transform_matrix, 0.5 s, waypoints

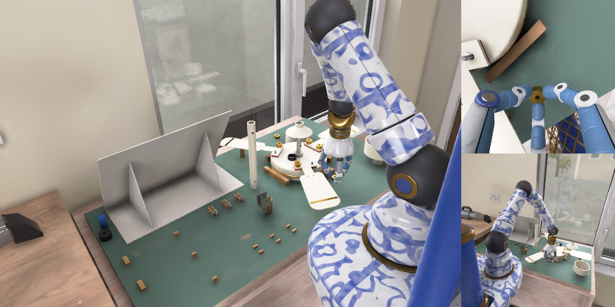R 391 -201 77, 0 0 -100, -95 -31 0, 16, tips 0 -17 146, 13 8 145, -14 8 145. Base. Camera -174 554 733, 72 -47 -52, -58 -81 -8
matrix: 0.313 -0.950 -0.001 0.391 -0.950 -0.313 -0.003 -0.201 0.003 0.002 -1.000 0.077; gripper: 0.016; thumb: 0.000 -0.017 0.146; index: 0.013 0.008 0.145; middle: -0.014 0.008 0.145
base: 0.000 0.000 0.000

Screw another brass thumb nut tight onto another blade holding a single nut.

matrix: 0.473 -0.881 -0.001 0.466 -0.881 -0.473 -0.005 -0.192 0.004 0.003 -1.000 0.124; gripper: 0.001; thumb: 0.000 -0.007 0.142; index: 0.004 0.001 0.140; middle: -0.004 0.001 0.140
